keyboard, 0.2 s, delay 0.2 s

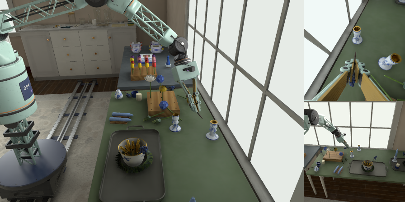R 220 610 1032, 27 86 -43, -94 14 -31, 4. Base. Camera 689, -1 48 88, 100 3 0

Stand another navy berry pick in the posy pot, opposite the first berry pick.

> a35 r21 s24 i2 q2 j4 x4
